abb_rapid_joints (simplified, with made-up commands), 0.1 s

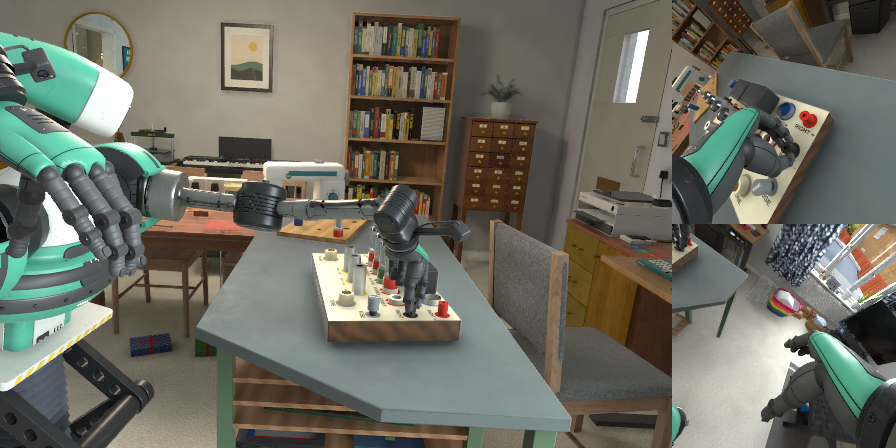R joints 137 91 -72 128 -79 103 -142, 344 -329 285, 1 0 -100, 100 0 1, 96, tips 15 -12 123, 21 106 124, 4 106 125, -13 107 122, -28 104 102. L joints 95 7 -68 47 35 -112 101, 672 151 73, 0 -1 -100, -26 -97 1, 13, tips 15 -33 124, 24 -60 125, 6 -61 126, -10 -41 66, -22 -39 59. Torso joints 198. Base. Camera 643 -729 433, -13 96 -24, 99 15 5
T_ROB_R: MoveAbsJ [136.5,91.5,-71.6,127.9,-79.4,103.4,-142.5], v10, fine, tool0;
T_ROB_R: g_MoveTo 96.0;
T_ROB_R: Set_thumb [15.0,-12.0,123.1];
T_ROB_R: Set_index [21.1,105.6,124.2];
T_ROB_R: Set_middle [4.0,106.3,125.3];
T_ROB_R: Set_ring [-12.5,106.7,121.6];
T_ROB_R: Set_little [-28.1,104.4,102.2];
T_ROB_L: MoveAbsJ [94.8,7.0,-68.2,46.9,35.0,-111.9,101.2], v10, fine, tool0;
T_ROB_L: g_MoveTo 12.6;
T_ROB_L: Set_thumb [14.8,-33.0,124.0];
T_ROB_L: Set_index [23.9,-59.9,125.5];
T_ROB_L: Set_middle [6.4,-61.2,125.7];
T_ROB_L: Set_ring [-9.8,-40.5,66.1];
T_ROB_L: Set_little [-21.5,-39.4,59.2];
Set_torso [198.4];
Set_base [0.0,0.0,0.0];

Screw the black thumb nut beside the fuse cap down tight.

T_ROB_R: MoveAbsJ [136.5,91.6,-71.6,127.9,-79.3,103.4,-142.6], v20, fine, tool0;
T_ROB_L: MoveAbsJ [94.9,6.7,-68.4,46.9,34.9,-112.2,101.1], v20, fine, tool0;
T_ROB_L: g_MoveTo 0.0;
T_ROB_L: Set_thumb [16.3,-47.6,119.0];
T_ROB_L: Set_index [21.9,-52.3,122.5];
T_ROB_L: Set_middle [5.4,-53.0,121.7];
T_ROB_L: Set_ring [-9.8,-40.5,63.6];
T_ROB_L: Set_little [-20.6,-39.4,57.2];
Set_base [0.0,0.1,0.0];
